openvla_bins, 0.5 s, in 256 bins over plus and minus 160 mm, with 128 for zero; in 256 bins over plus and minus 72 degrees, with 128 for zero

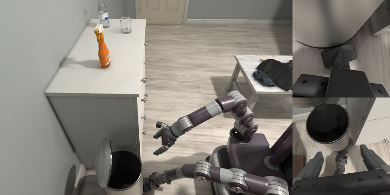R 55 260 1026, -58 59 56, 1 -69 73, 94. L 9 605 1318, -56 50 66, 24 -67 70, 0. Camera 1389, -1 -72 -69

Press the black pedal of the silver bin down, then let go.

129 128 128 127 128 128 254 128 114 115 128 128 128 1
